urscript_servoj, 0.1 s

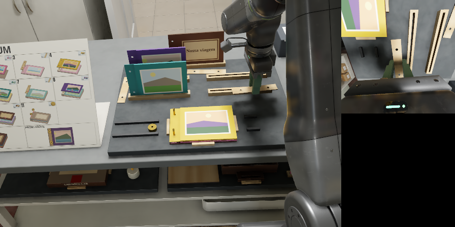R joints -9 39 89 0 52 96, 553 15 956, 0 0 -100, 100 5 0, 23. Torso joints 497. Base. Camera -198 222 1586, 72 4 -69, -2 -100 -8
servoj([-0.1631, 0.6880, 1.5452, -0.0005, 0.9082, 1.6802])
rq_move(202)
set_torso([0.497])
set_base([0.000, 0.000, 0.0000])

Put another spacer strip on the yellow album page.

servoj([-0.2424, 0.6561, 1.5769, -0.0004, 0.9093, 1.5326])
rq_move(255)
set_base([0.000, 0.000, -0.0002])
